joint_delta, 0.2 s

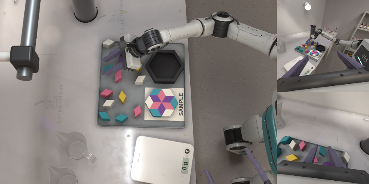R joints 59 42 -40 79 -133 72 19, 705 -345 966, 66 2 -75, 3 -100 0, 46. L joints 40 42 4 135 -73 83 16, 345 96 1184, 23 -91 -36, -88 -35 33, 128. Torso joints 350. Camera 635 259 2414, -3 -32 -95, -100 8 0

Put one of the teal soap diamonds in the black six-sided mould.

R486500497499495484502500
